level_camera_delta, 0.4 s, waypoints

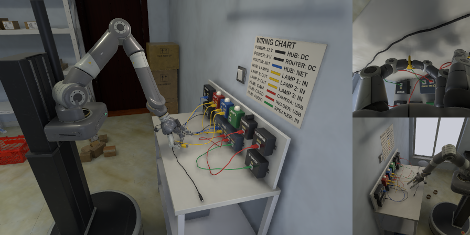R 24 630 907, 48 86 -14, 35 -5 93, 8, tips 0 -20 158, 30 110 169, 0 11 161, -30 107 171. Camera 671, 0 45 89, 100 1 0

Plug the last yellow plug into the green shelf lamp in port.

R500479500500500500492t500509496i500491505m500486492r500497501
